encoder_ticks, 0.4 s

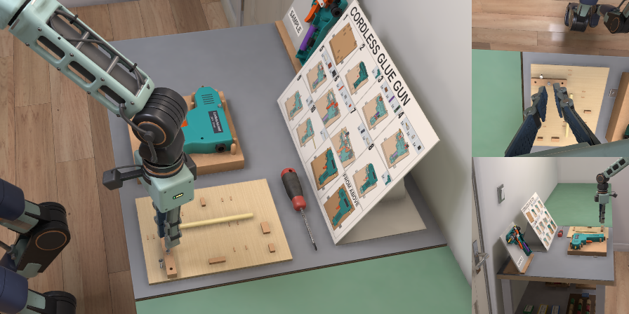R joints 52 28 17 102 -10 52 -48, 414 -303 899, 0 1 -100, -30 95 1, 16. Torso joints 293. Base. Camera 338 -1027 1880, 17 66 -73, 97 -23 3
2637,2369,2244,3203,1934,2640,1505,16,293,0,0,2048

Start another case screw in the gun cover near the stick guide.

2643,2380,2246,3209,1926,2624,1476,16,293,0,0,2048
